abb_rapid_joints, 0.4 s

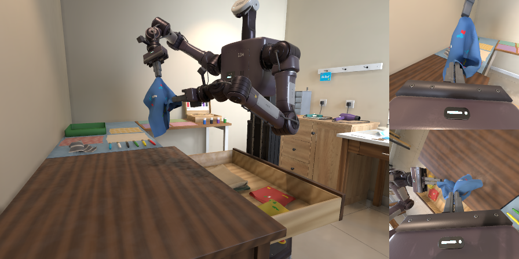R joints 137 46 -120 104 -56 40 -50, 506 -122 527, 10 46 -88, 50 -79 -36, 2. L joints 9 13 -1 115 -71 -10 32, 488 3 419, 38 -91 -18, -93 -37 -6, 2. Torso joints 745. Base. Camera 954 801 451, -57 -81 -17, -82 58 0
T_ROB_R: MoveAbsJ [136.8,46.4,-120.4,104.0,-55.7,39.8,-49.7], vmax, fine, tool0;
T_ROB_R: g_MoveTo 1.7;
T_ROB_L: MoveAbsJ [8.9,12.5,-0.8,114.8,-71.2,-10.2,32.4], vmax, fine, tool0;
T_ROB_L: g_MoveTo 1.9;
Set_torso [745.2];
Set_base [0.0,0.0,0.0];

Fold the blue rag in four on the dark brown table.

T_ROB_R: MoveAbsJ [136.0,54.9,-122.9,111.6,-52.1,31.2,-53.5], vmax, fine, tool0;
T_ROB_R: g_MoveTo 0.0;
T_ROB_L: MoveAbsJ [26.5,25.0,-10.7,113.8,-78.4,-12.0,52.6], vmax, fine, tool0;
T_ROB_L: g_MoveTo 0.3;
Set_base [-0.1,0.2,0.0];
